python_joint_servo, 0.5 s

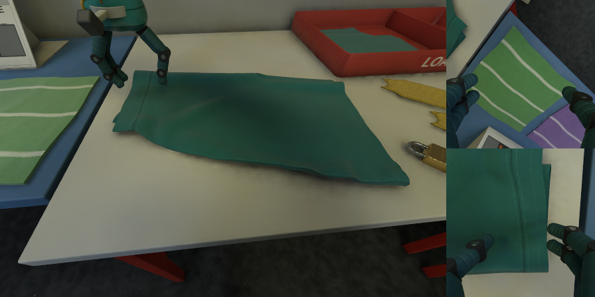R joints 88 7 -72 39 79 -81 -25, 558 43 851, 4 0 -100, 28 96 1, 66, tips 0 -42 145, 12 41 146, -12 41 146. L joints 74 69 -49 99 92 -102 -16, 461 291 1028, -1 -1 -100, -48 88 0, 105, tips 0 62 146, 12 -61 147, -12 -61 147. Torso joints 486. Base. Head -16 50. Camera 182 -21 1038, 62 -18 -77, -27 -96 0
right.servo_j([1.529, 0.126, -1.256, 0.683, 1.373, -1.406, -0.440])
right.gripper.move(0.066)
right.move_thumb(0.000, -0.042, 0.145)
right.move_index(0.012, 0.041, 0.146)
right.move_middle(-0.012, 0.041, 0.146)
left.servo_j([1.290, 1.209, -0.854, 1.730, 1.614, -1.782, -0.272])
left.gripper.move(0.105)
left.move_thumb(0.000, 0.062, 0.146)
left.move_index(0.012, -0.061, 0.147)
left.move_middle(-0.012, -0.061, 0.147)
torso.move(0.486)
base.move(0.000, 0.000, 0.000)
head.move(-0.278, 0.874)

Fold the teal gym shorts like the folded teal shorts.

right.servo_j([1.510, 0.152, -1.301, 0.720, 1.396, -1.374, -0.427])
right.move_thumb(0.000, -0.043, 0.145)
left.servo_j([1.289, 1.209, -0.855, 1.729, 1.614, -1.781, -0.273])
left.move_index(0.012, -0.060, 0.147)
left.move_middle(-0.012, -0.060, 0.147)
head.move(-0.276, 0.872)
